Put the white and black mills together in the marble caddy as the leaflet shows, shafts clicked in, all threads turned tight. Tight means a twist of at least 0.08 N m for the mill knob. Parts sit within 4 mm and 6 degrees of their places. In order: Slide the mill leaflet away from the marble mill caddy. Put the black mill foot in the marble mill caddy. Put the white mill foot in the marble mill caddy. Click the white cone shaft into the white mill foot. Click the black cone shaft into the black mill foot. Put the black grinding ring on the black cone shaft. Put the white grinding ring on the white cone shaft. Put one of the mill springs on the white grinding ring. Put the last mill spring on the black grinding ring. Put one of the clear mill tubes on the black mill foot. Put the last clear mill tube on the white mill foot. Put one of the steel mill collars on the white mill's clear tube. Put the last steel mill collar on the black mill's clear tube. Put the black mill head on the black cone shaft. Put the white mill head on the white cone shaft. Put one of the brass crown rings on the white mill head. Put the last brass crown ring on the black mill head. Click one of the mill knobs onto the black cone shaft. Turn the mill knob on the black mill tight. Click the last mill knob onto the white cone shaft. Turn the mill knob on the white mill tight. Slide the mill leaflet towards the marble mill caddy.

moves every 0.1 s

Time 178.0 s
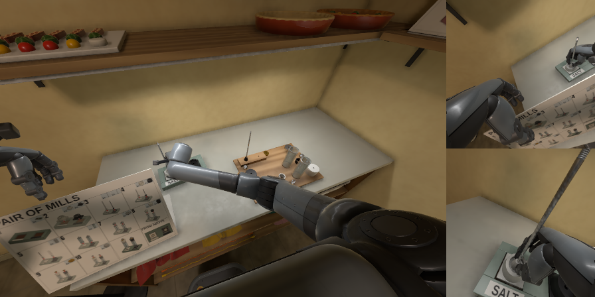C547 R433649359473595484462504592000t512536621i524557623m506545564r486543557e537602305 L387581300517594470550466420060t517491624i527415625m506415625r484415621e379521208 E484547

hold
hold
hold
hold
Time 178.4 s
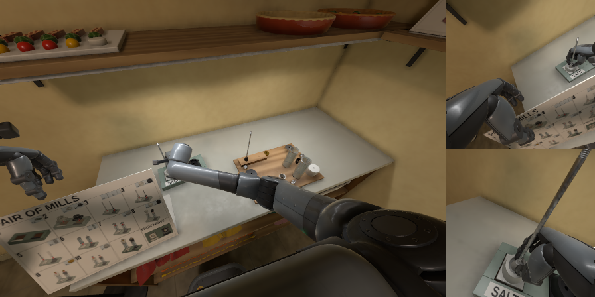C547 R433649359473595484462504592000t511535622i524556623m506545564r486543557e537602305 L387581300517594470550466420060t517491624i527415625m506415625r484415621e379522207 E484547

Rt505516495i499488495
R499503502t501503499i500498499
Rt500499500i500501500
Rt500499500i500502500
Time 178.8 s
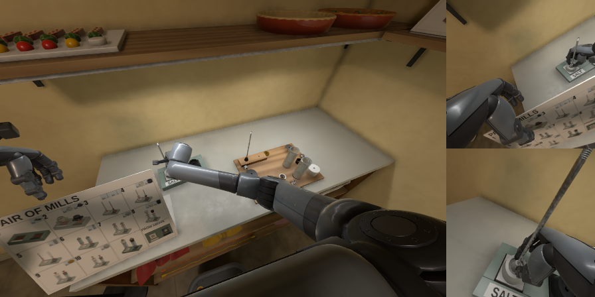C547 R433649359473595484462504592001t511533622i524557623m506545564r486543557e537602304 L387581300517594470550466420060t517491624i527415625m506415625r484415621e379521207 E484547

Rt500499500i500502500
Rt500498500i500503500
Ri500501500
hold
R500502500t501498500
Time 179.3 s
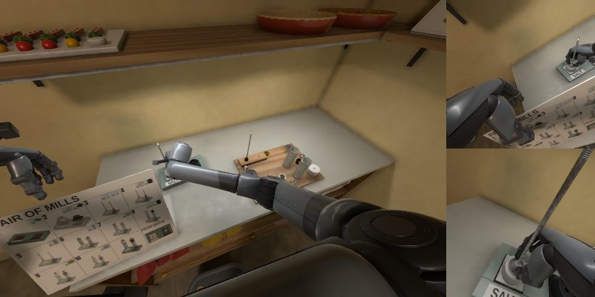C547 R433649359473595485462504592004t511531621i525559623m506545564r486543557e537602304 L387582300517594470550466420060t517491624i527415625m506415625r484415621e379521207 E484547

R501498501e503497504
R504493503e506494507
R509486506e510494508
R515483510500499500500t501499501i500502501m500499503r500499502
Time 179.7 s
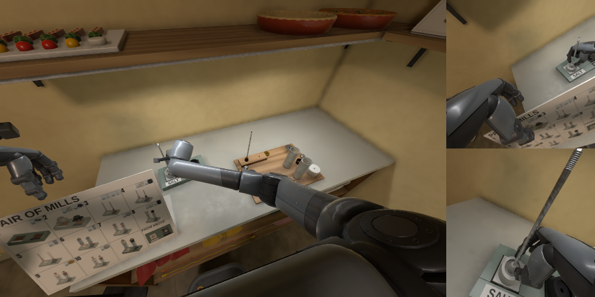C547 R434647360473595484462504592006t512530621i525559623m506545564r486543557e540600307 L388582300517594470549466420060t517491624i527415625m506415625r484415621e379521207 E484547

R524483514500496500500t502498501i500504501m500500506r500498506
R533485518499494501500t504495502i501508502m500500506r500498507
R539487522498492501500t503495501i501508501m500500506r500499506
R543488525498490501500t502496501m500500505r500500504
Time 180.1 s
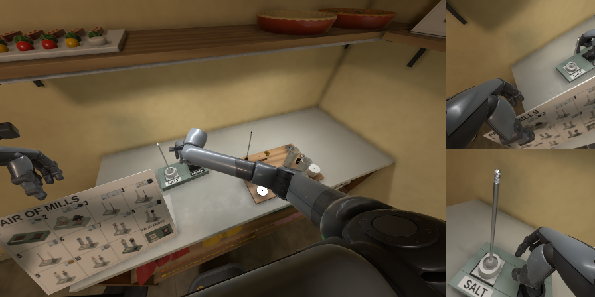C547 R448639368474595481454505589013t516525623i525566625m506544571r487541564e551597310 L388582300517594470549466420060t517491624i527415625m506415625r484415621e379521207 E484547

R545489526498491501500i500503500
R545490525498492501500t501499500m500500502
R545490524498493501500e528483507
R545491524498494501500
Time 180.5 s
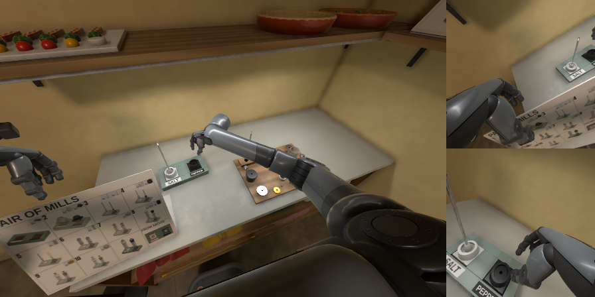C547 R468635379475594476443506582017t517523623i526569625m506544574r487541566e564591313 L387582300517594470549466420060t517491624i527415625m506415625r484415621e379521207 E484547

R546492525498495501500m500500501r500499501
R546494524498495501500
R547496522498496501500
R548498519497497501500
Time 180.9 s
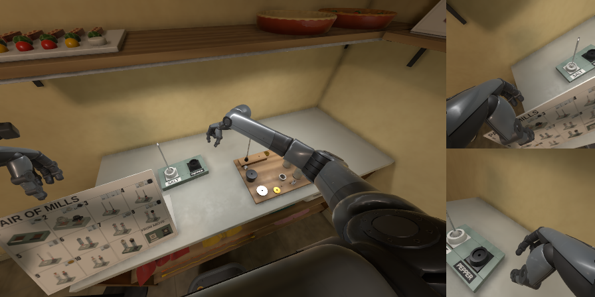C547 R489632389475593471437507578017t517523623i526569625m506544575r487540567e572585315 L387582300517594470549466420060t517491624i527415625m506415625r484415621e379521207 E484547

R549501515497498501500
R551503511498499501500
R551506506498499501500
R551508502497499500500
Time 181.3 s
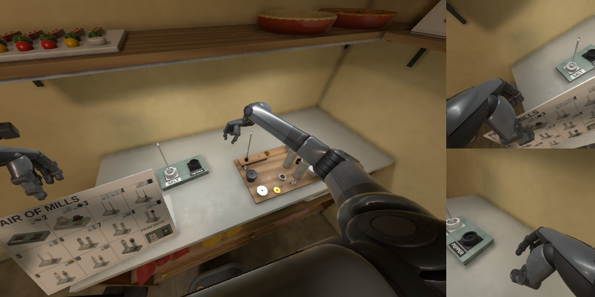C547 R508633394474591468435509576017t517523623i526569625m506544575r487540567e580583313 L388582300517594470549466420060t517491624i527415625m506415625r484415621e379521207 E484547

R549511495498499500500
R547515489498498501500
R537519484498497501500e519501486
R526521482498497500500
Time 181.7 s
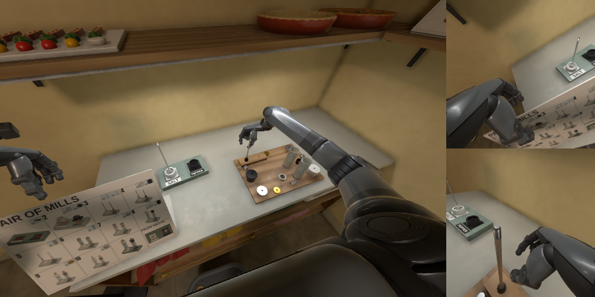C547 R529638391474590464433510574017t517523623i526569625m506544575r487540567e588583307 L387582300517594470549466420060t517491624i527415625m506415625r484415621e379521207 E484547

R513519486
R504515493
R500508497
R499503499
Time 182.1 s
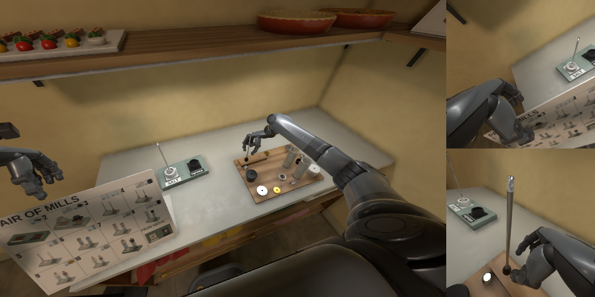C547 R534646386475589463432511572017t517523623i526569625m506544575r487540567e590585304 L387582300517594470549466420060t517491624i527415625m506415625r484415621e379521207 E484547

hold
hold
R499504496t500502500i500499500
R498509492
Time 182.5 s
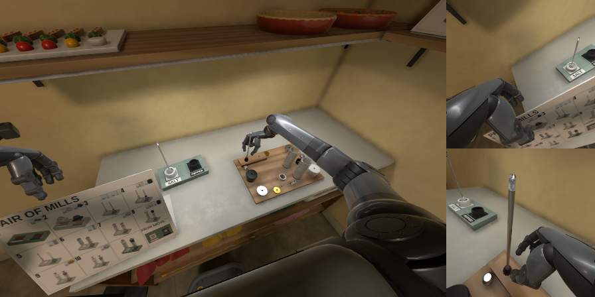C547 R534647385475589463432511572016t517524623i526569625m506544575r487540567e590586304 L387582300517594470549466420060t517491624i527415625m506415625r484415621e379521207 E484547

R497512492t500508499i499493499m500500498r500501498
R496512493t500499500i500500501m500499500r500501500
R496512494t501506499i500495499m500500499r500500499
R497510495t500499501i500500501m500500501r500500501
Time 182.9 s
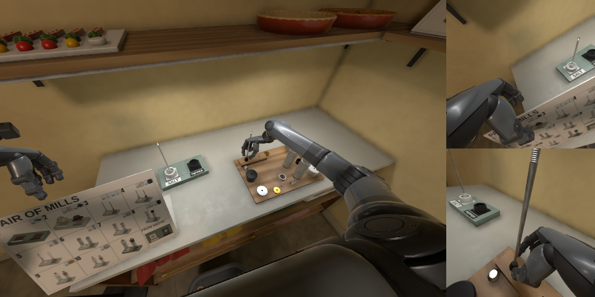C547 R532652382475589463432511572011t517527623i525566625m506544574r487541566e591588302 L387582300517594470549466420060t517491624i527415625m506415625r484415621e379521207 E484547

R499506498t500502500i500496500
Rt500502501i500497501
R500500500t500504500i500495500
Rt500504500i500494500
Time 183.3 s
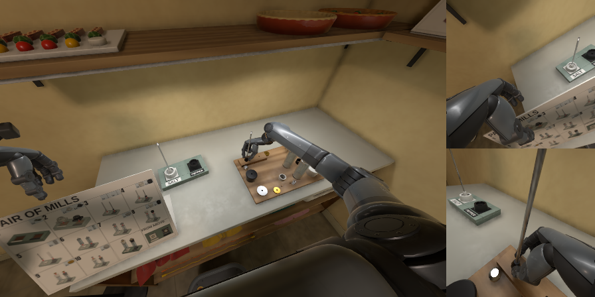C547 R532654381475589462432511572006t517530624i525561625m506544575r487541567e590589302 L387582300517594470549466420060t517491624i527415625m506415625r484415621e379521207 E484547

Rt500505500i500494500
Rt500501500i500498499
Rt500507498i499492497m500500499r500500499
Rt502514495i499486494m500500497r500500497
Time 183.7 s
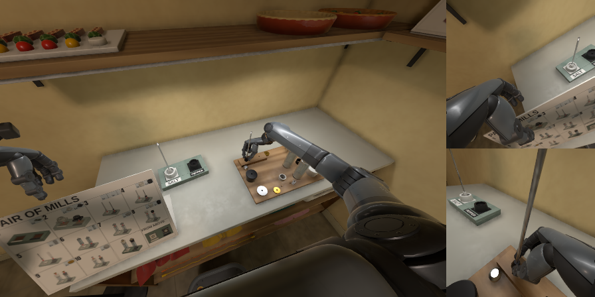C547 R532653381475589463432511572003t517532624i525558625m506544575r487541567e590589302 L387582300517594470549466420060t517491624i527415625m506415625r484415621e379521207 E484547

Rt502518493i498482492
R500494500m500500497r500500497
R500488500t503518494m500500497r500500497
R499484500i499482493m500500497r500500497
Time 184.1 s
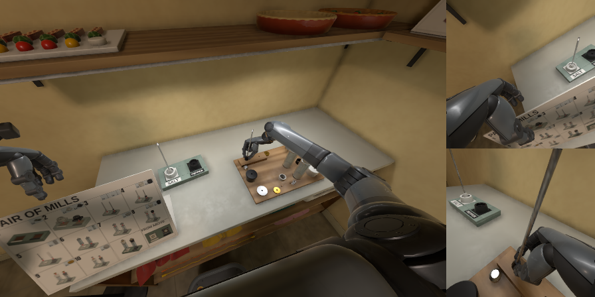C547 R532652381475589462432511572000t515534623i524557625m506544571r487541563e591588301 L387582300517594470549466420060t517491624i527415625m506415625r484415621e379521207 E484547

R495483500t506517495m500500497r500500497
R484484501499501501500
R471487502m500500497r500501497
R458491501
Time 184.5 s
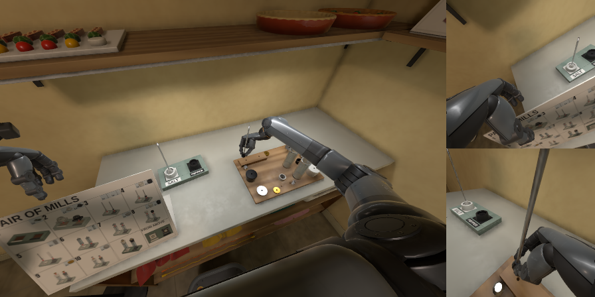C547 R525645382474589462433511573000t514534623i524557625m506544567r487541559e590587303 L387582300517594470550466420060t517491624i527415625m506415625r484415621e379521207 E484547

R449492499500499500500m500500497r500501498
R446494497
R446495495501499500500t507517494m500501498r500501499e478502513
R446496494
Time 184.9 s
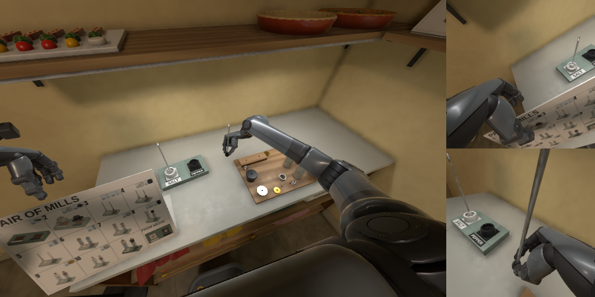C547 R502642381475589462432512572000t515534623i524557625m506544564r487542557e581588308 L388582300517594470550466420060t517491624i527415625m506415625r484415621e379521207 E484547

R447496494500500500500
R447498495
R447498496
R451499497
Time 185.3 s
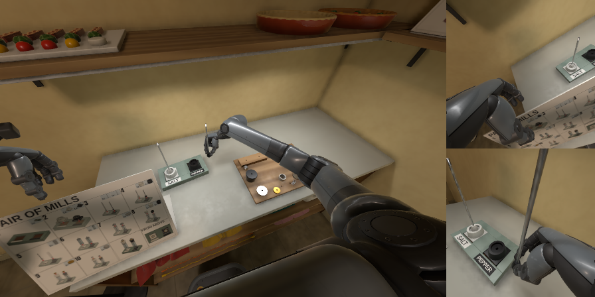C547 R481641379475589461431512572001t515534623i524557625m506545564r486543557e567590313 L387582300517594470550466420060t517491624i527415625m506415625r484415621e379521207 E484547

R459499497501501500500
R471501497
R483504497
R493503498
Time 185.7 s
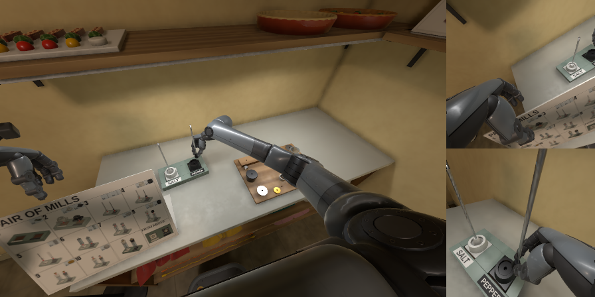C547 R465642377475589462432511572001t515534623i524557625m506545564r486543557e558590315 L388582300517594470549466420060t517491624i527415625m506415625r484415621e379521207 E484547

R499501499
hold
hold
hold
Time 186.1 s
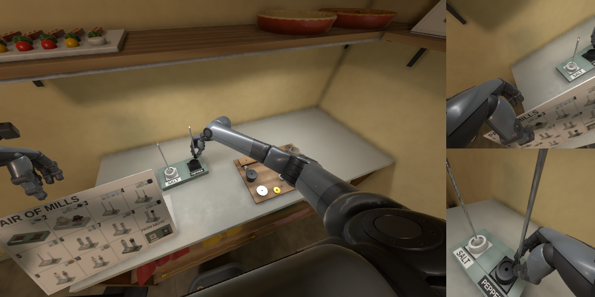C547 R464642377474589462432511573001t515534623i524557625m506545564r486543557e557591315 L387582300517594470549466420060t517491624i527415625m506415625r484415621e379521207 E484547

hold
R499501498
R498501496
R498502495t507517494i498481491
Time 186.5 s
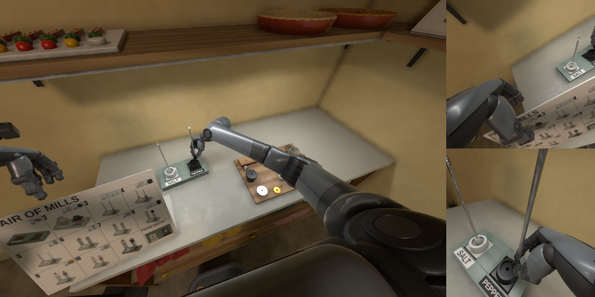C547 R464642376474589462432511573001t515534623i524557625m506545564r486543557e557591315 L387582300517594470549466420060t517491624i527415625m506415625r484415621e379521207 E484547

R498502495
R497501495
R497501495501500500500
R497502495
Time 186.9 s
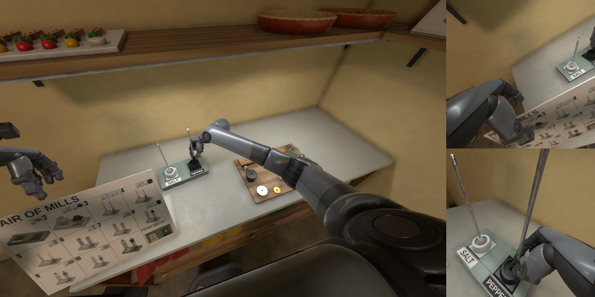C547 R463643374474589463432511573002t517533623i524557625m506545564r486543557e558592314 L387582300517594470549466420060t517491624i527415625m506415625r484415621e379521207 E484547

R498501495
R498501495
R498502496
R498502497
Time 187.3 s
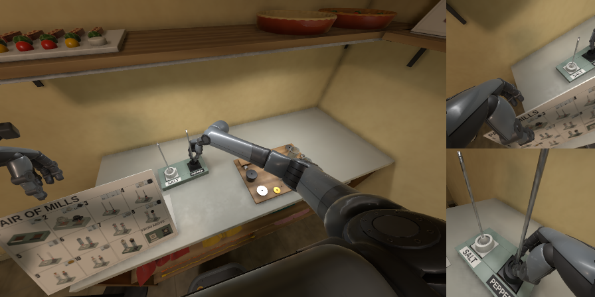C547 R462644372474589463432511573002t517533623i524557625m506545564r486543557e558593313 L387582300517594470549466420060t517491624i527415625m506415625r484415621e379521207 E484547

R499502499
R500503499
R500503500
R500503500
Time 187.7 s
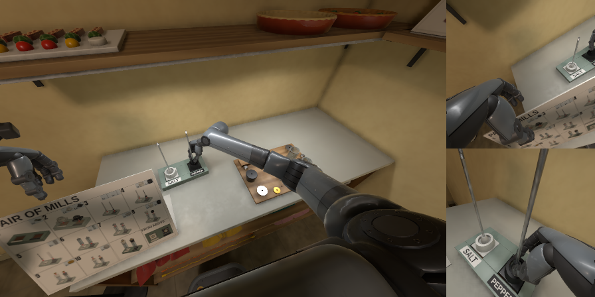C547 R461645372474589463432511573002t517533623i524557625m506545564r486543557e558593313 L388582300517594470549466420060t517491624i527415625m506415625r484415621e379521207 E484547

R500503500
R500504499
R501505499
R500500500i498483492
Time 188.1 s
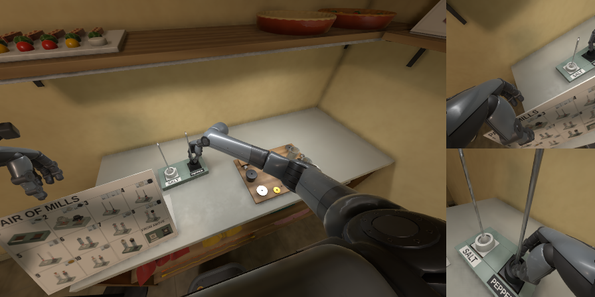C547 R461646372474589463432510573002t518532623i524556625m506545564r486543557e557594313 L387582300517594470550466420060t517491624i527415625m506415625r484415621e379522207 E484547

hold
hold
R501500500
hold
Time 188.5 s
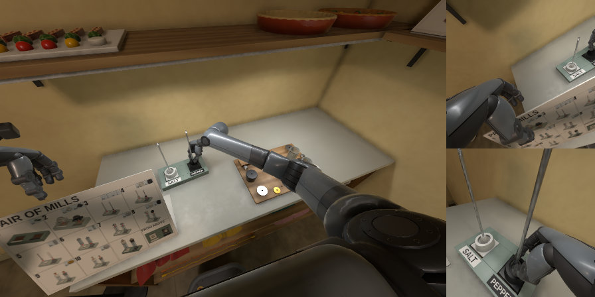C547 R461646372474589463432511573002t518532623i524557625m506545564r486543557e558594313 L388582300517594470549466420060t517491624i527415625m506415625r484415621e379521207 E484547

hold
R500496500501500500500
R500492500
Rt503519494
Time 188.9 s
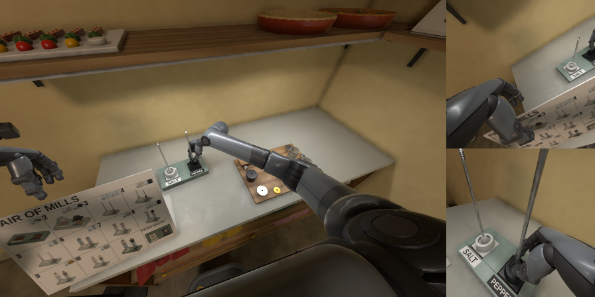C547 R461644372474590464432510573002t518532623i524557625m506545564r486543557e558593313 L388582300517594470549466420060t517491624i527415625m506415625r484415621e379521206 E484547

R500497500
hold
hold
hold
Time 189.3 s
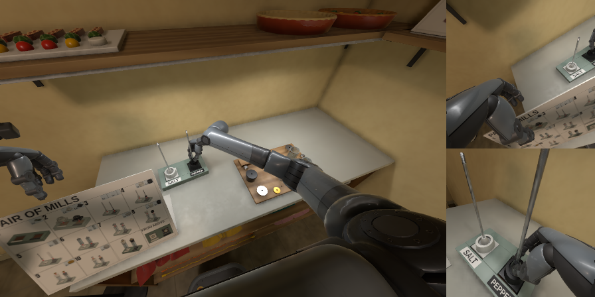C547 R461644372474590464432510573002t517532623i524557625m506545564r486543557e558593313 L388582300517594470549466420060t517491624i527415625m506415625r484415621e379521207 E484547

R500500500501500500500
R499501501
R499502501
R499503500
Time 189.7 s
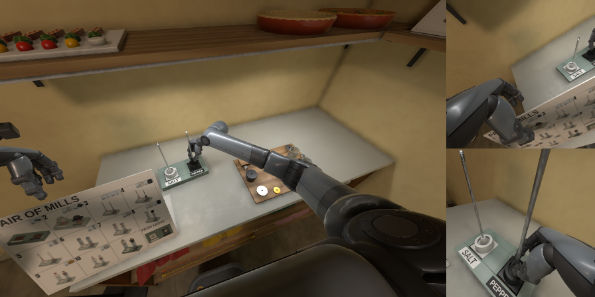C547 R461644372474590465432509573002t517532623i524557625m506545564r486543557e558593313 L387582300517594470549466420060t517491624i527415625m506415625r484415621e379521207 E484547

R500503500
R501503500
R501503500
R500504499
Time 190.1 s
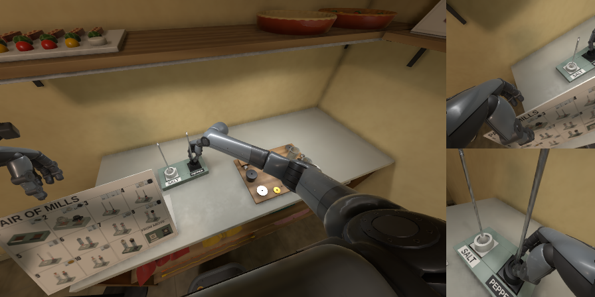C547 R461646372474590465432509573002t517532623i524557625m506545564r486543557e558594313 L388582300517594470549466420060t517491624i527415625m506415625r484415621e379521207 E484547

R500504499
R500503500
hold
R500500500
hold
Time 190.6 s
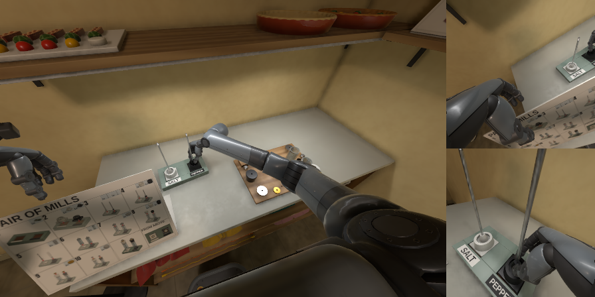C547 R461647372474590464432510573002t517532623i524557625m506545564r486543557e557594312 L388582300517594470549466420060t517491624i527415625m506415625r484415621e379521207 E484547

hold
R500501500t505527489i498476488
R500502500t506530487i498473485
R500504500t506531487i498472485
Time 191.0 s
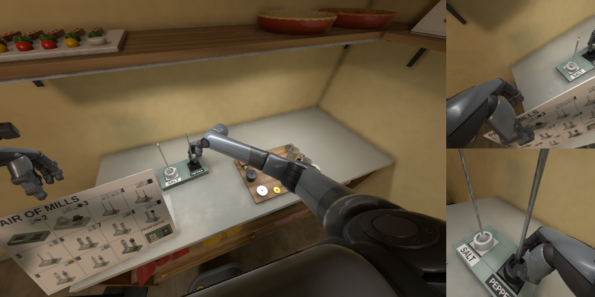C547 R461648372474590465432509573001t516533623i524556625m506545564r486543557e557594312 L387582300517594470549466420060t517491624i527415625m506415625r484415621e379521207 E484547

R500505500
R500504500
R500504500
R500505500
